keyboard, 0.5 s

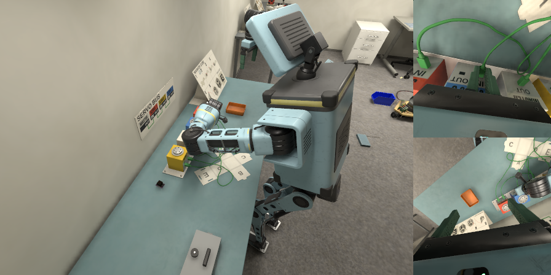R 219 476 1078, 0 100 0, -62 0 -79, 110. L -8 850 938, -24 97 7, -32 -1 -95, 14. Base. Camera 914, 0 69 73, 100 0 0

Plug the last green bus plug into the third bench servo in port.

L> a2 f1 w1 x14
